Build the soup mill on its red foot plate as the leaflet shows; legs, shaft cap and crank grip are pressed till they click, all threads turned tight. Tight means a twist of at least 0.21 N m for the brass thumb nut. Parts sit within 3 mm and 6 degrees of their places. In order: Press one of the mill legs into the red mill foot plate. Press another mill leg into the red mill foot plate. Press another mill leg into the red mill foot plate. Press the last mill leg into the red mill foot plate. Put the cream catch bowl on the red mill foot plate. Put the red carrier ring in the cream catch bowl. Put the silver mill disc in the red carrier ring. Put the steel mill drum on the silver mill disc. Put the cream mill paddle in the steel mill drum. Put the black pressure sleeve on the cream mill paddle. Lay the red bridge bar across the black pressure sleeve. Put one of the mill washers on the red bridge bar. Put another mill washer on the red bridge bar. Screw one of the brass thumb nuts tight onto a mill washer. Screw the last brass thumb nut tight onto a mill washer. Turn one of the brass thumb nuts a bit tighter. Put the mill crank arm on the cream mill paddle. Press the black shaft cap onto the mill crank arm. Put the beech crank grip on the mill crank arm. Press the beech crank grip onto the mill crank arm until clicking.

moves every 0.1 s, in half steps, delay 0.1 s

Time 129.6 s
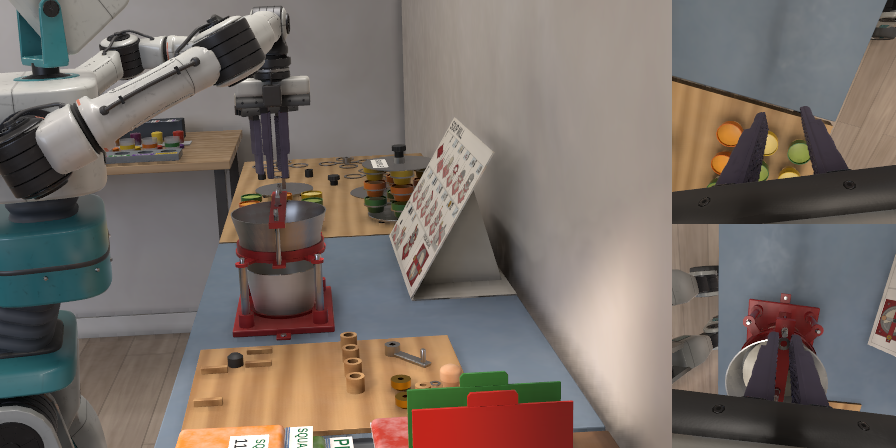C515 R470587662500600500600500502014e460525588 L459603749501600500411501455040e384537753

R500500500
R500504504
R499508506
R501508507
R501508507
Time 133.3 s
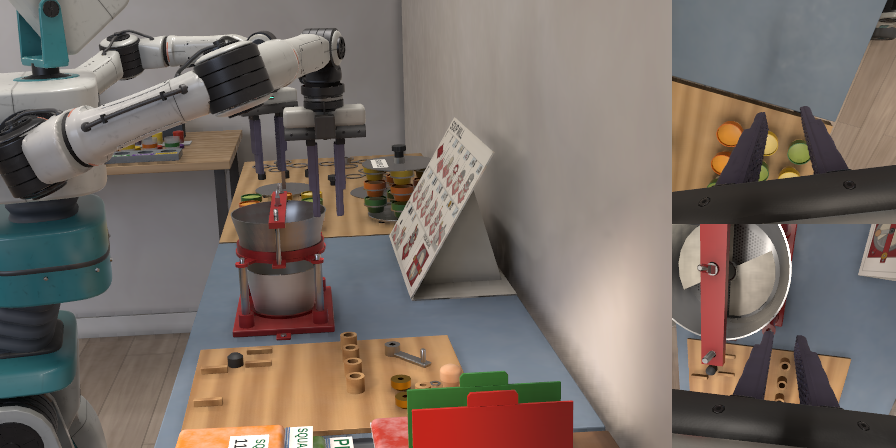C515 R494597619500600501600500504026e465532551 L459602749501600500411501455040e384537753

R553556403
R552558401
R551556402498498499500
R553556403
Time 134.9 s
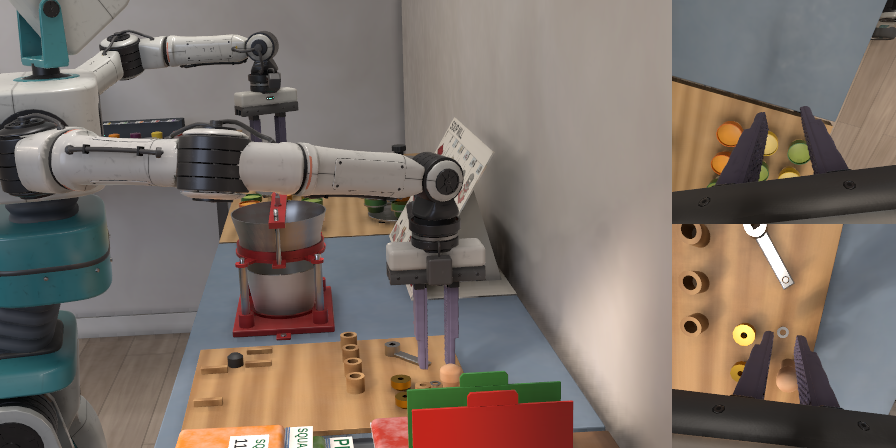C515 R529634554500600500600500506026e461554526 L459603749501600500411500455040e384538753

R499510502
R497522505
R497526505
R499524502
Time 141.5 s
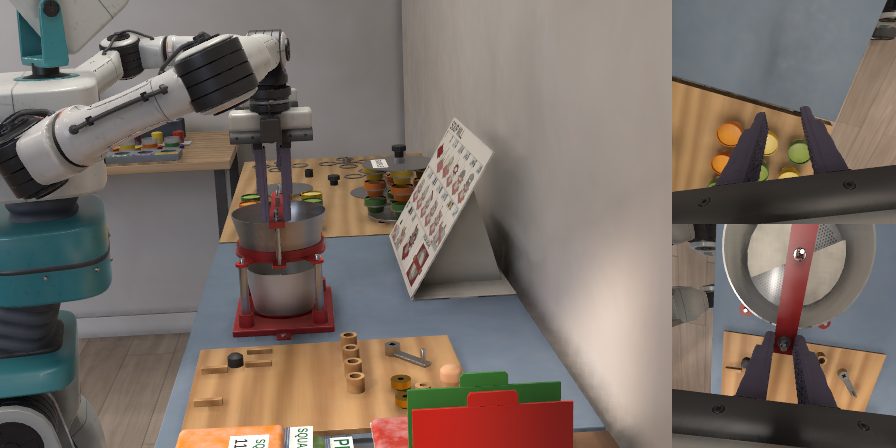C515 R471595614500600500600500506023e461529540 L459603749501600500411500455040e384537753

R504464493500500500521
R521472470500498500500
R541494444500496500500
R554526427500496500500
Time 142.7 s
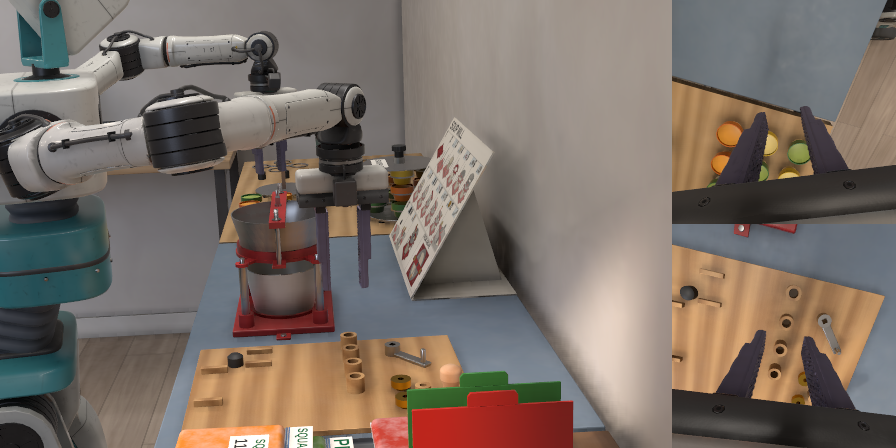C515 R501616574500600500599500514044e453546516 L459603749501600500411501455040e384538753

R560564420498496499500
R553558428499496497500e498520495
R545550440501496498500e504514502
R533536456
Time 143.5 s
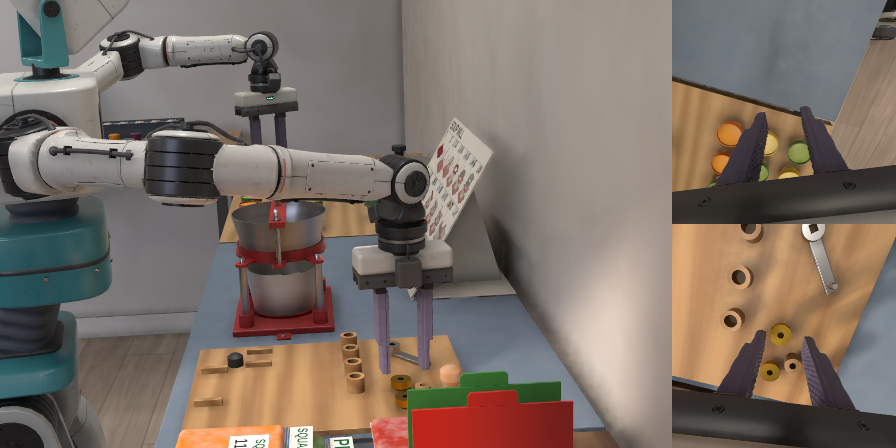C515 R518634552500600501598500518044e453553515 L459603749501600500411500455040e384538753

hold
hold
R495512502
R491526504500498500500
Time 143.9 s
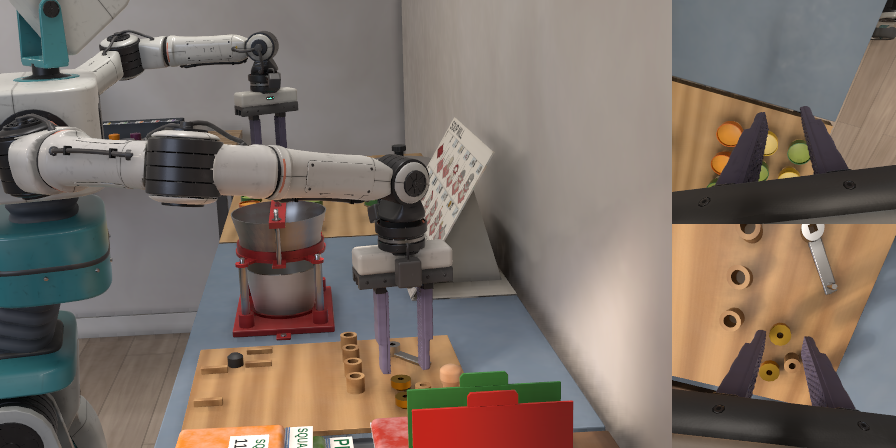C515 R518635552500600500598500518044e453553515 L459603749501600500411500455040e384538753

R494530504
R497526501
R500516500
hold
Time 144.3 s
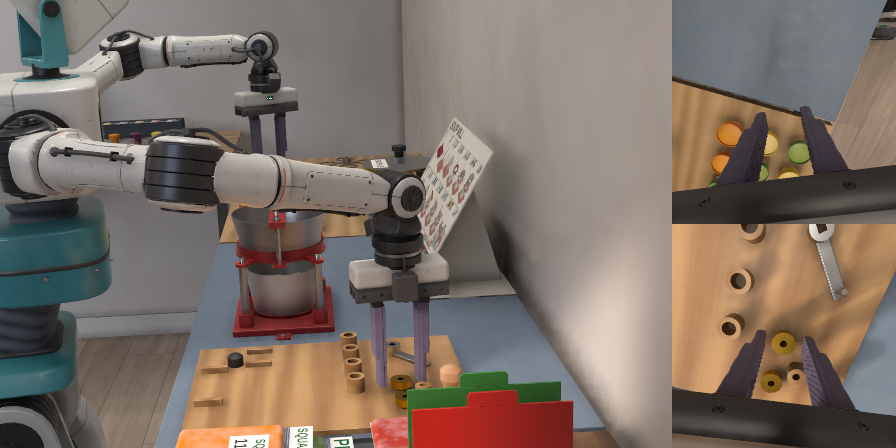C515 R516640552500600500598500519044e453555515 L459603749501600500411500455040e384538753

hold
R500498500500500500460
R500498500500500500460
R500500500500500500460
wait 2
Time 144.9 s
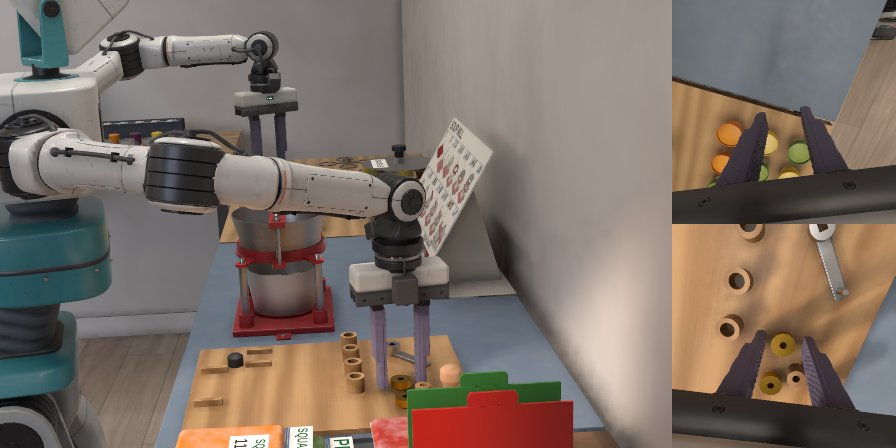C515 R516641552500600500598500519041e453555515 L459603749501600500411500455040e384538753

R500500500500500500470
hold
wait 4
R499480502
R497458505500496500500
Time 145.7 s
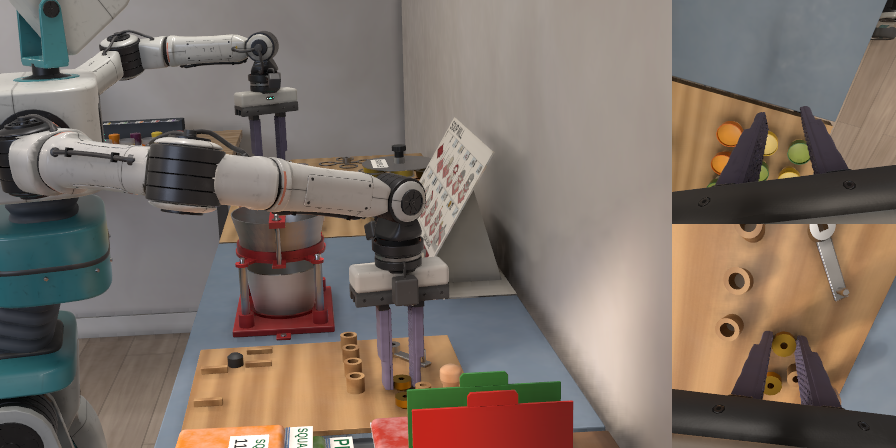C515 R516640552500600500598500519028e453555515 L459603749501600500411500455040e384538753

R484444523500484500500
R469438545500468500500
R457434564498452499500
R447432576499440502500
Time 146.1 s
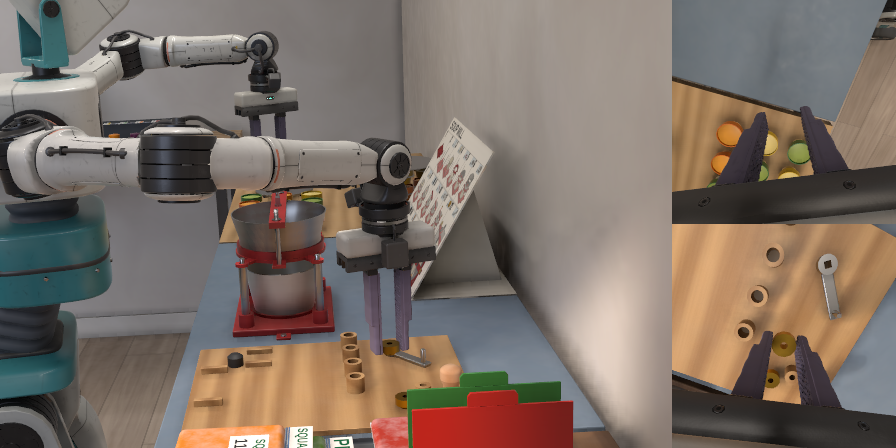C515 R510626562501600500591499541028e452550514 L459603749501600500411500455040e384538753

R443432583499438502500e508468515
R442432585501438503500e512466521
R441434582501436503500e515468528
R443434583499436502500
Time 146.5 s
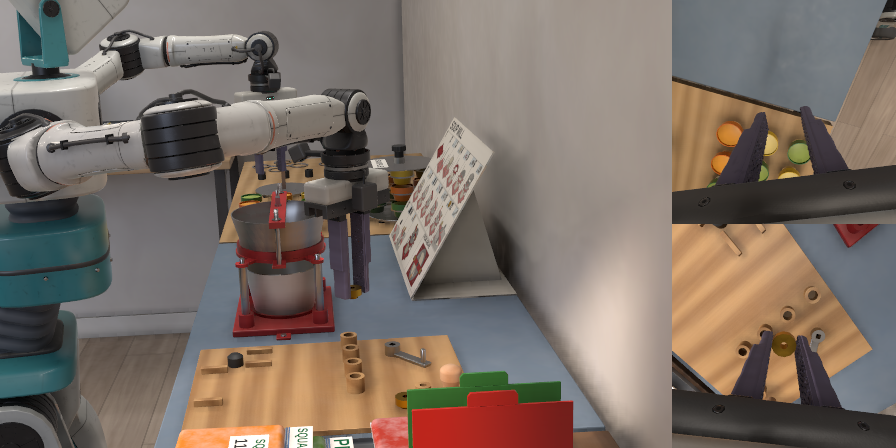C515 R497611580500600500561500579028e454543518 L459603749501600500411500455040e384537753

R445432584500438500500
R443432583502438501500
R443432583501438503500
R444436582499440502500
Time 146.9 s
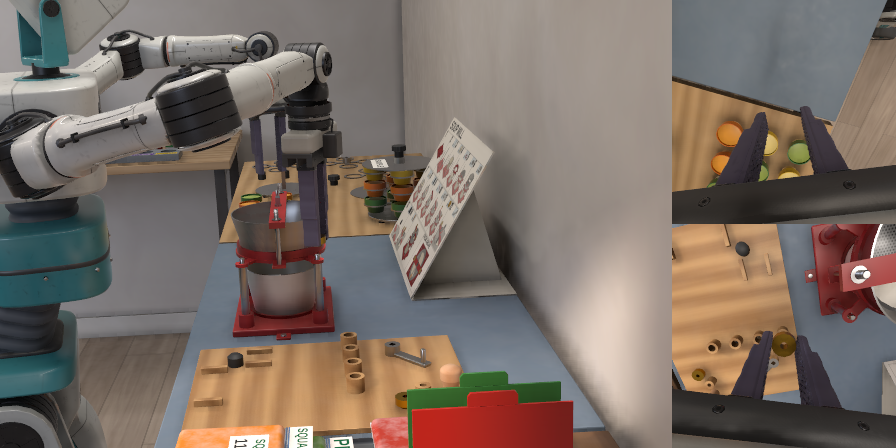C515 R486597596501600500523500597028e457538525 L459603749501600500411500455040e384537753

R449444575500444500500e514464556
R456456565502450501500e509468549
R467472548501462503500
R477488533501476503500
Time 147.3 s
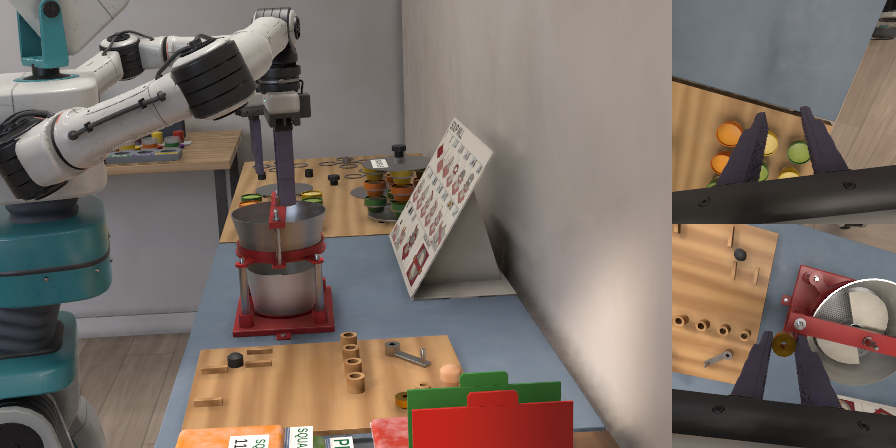C515 R475586612501600500482500598028e461530537 L459603749501600500411500455040e384538753

R488498519502488501500
hold
hold
hold
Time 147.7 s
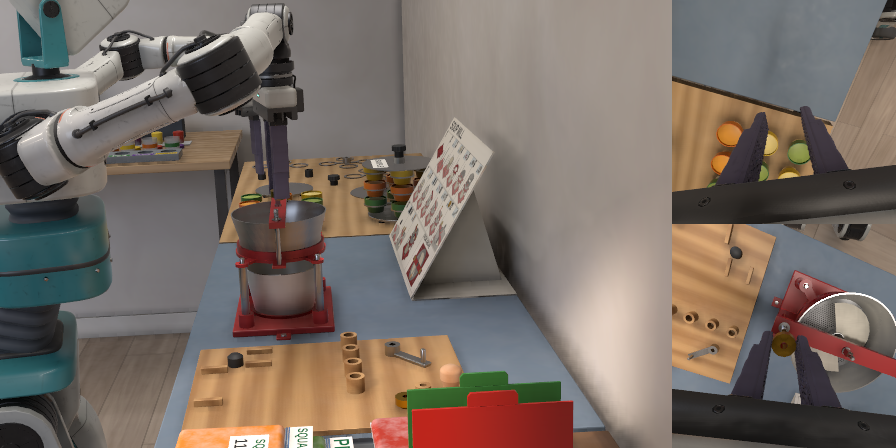C515 R473585615500600500474500597028e462529541 L459603749501600500411501455040e384538753

R498502499
R496504498
R495508497
R495510497
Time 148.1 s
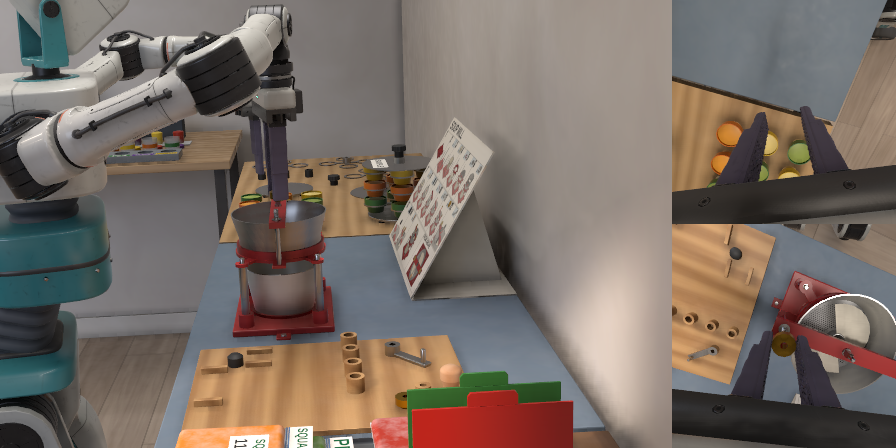C515 R472586615500600500474500597028e462529541 L459603749501600500411500455040e384538753

R495510497
R495508497
R496510498
R498512499
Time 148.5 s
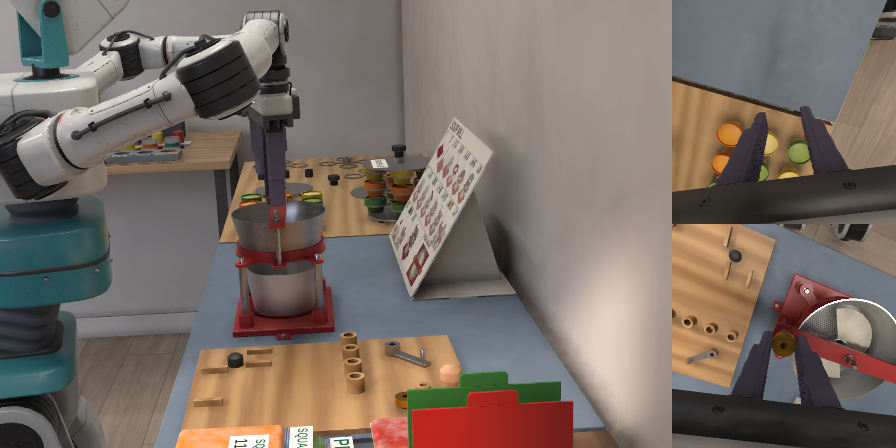C515 R471588614500600500474500597028e462530540 L459603749501600500411500455040e384538753

R500512500
R500510500
R500510500
R500510500
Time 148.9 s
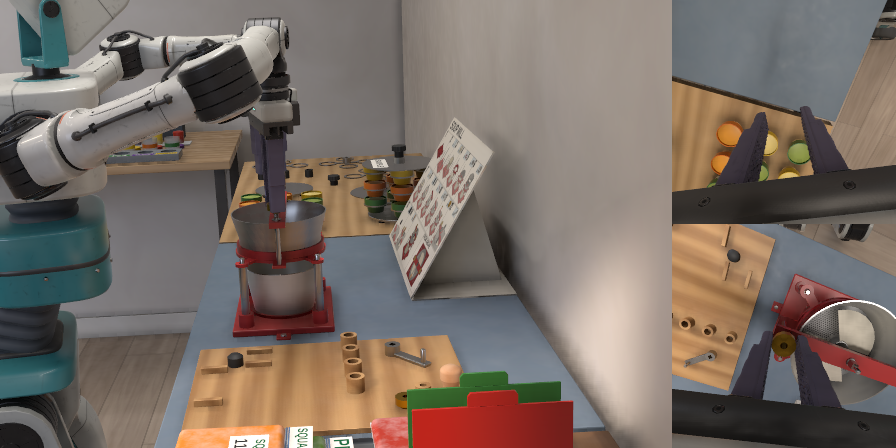C515 R471591614500600500475500597028e462532540 L459603749501600500411500455040e384538753

R500510500
R500508500
hold
hold
R500504500500546500500
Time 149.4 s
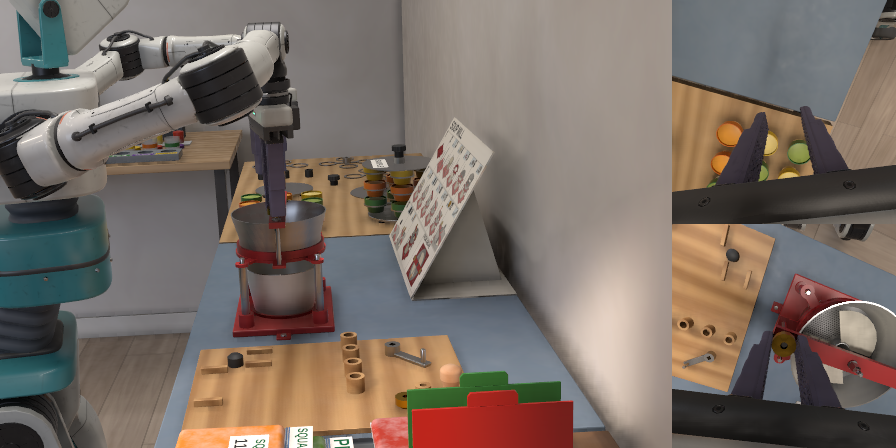C515 R471592614500600500475500597028e463532540 L459603749501600500411501455040e384538753

R500504500500592500500e493482501
R500504500500610500500
R500506500500612500500
R500506500500612500500
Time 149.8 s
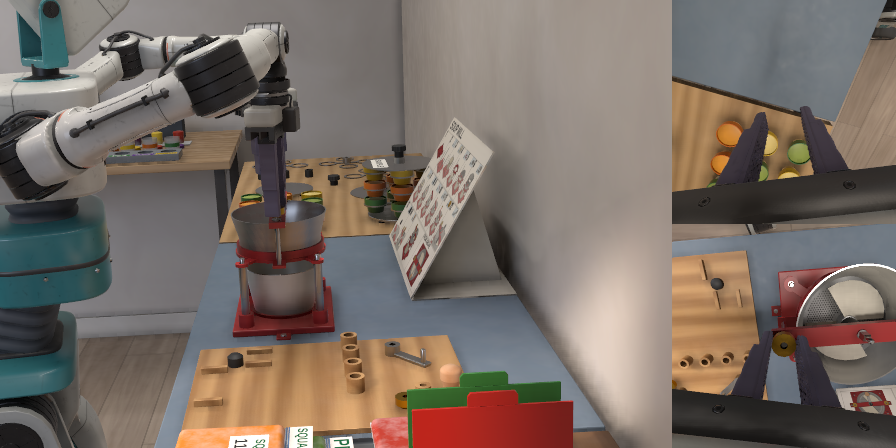C515 R471592614500600500529500596028e461529540 L459603749501600500411500455040e384538753

R500506500500610500500e491478500
R500506500500610500500
R500506500500612500500
R500506500500612500500e489476504
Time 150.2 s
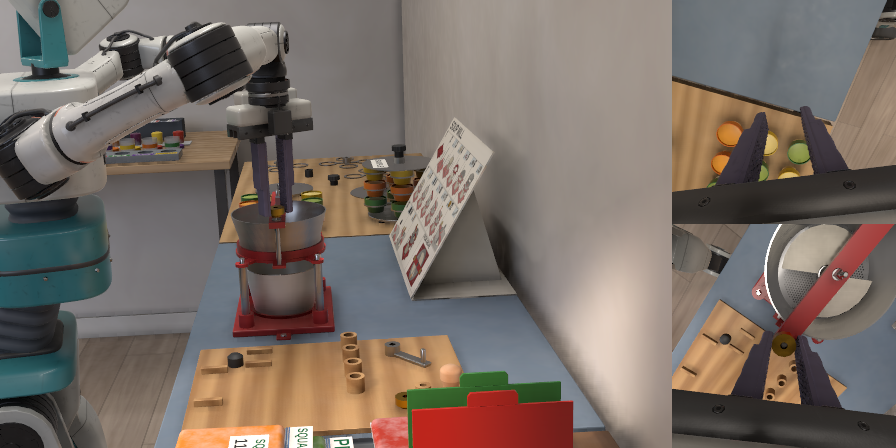C515 R471592614500600500591500542028e460525540 L459602749501600500411501455040e384537753

R500506500500612500500
R500506500500612500500
R500506500500612500500e488476505
R500506500500612500500
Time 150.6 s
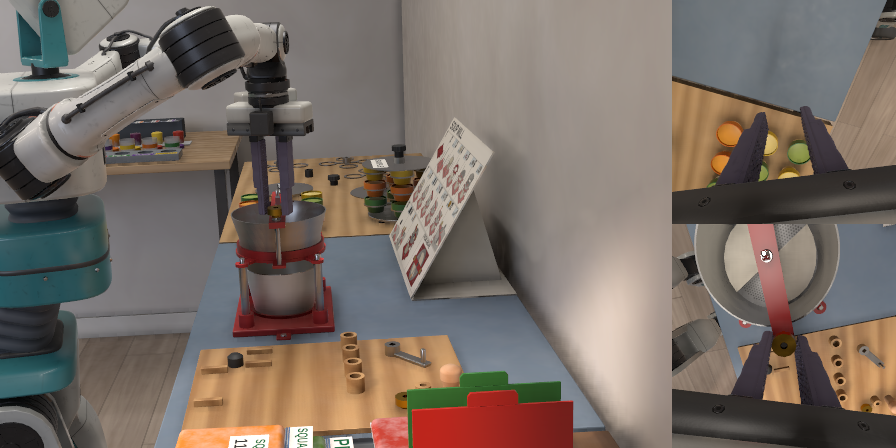C515 R471592614500600500592500460028e457520540 L459603749501600500411501455040e384537753

R500506500500610500500
R500506500500610500500e485474508
R500506500500612500500
R500506500500612500500
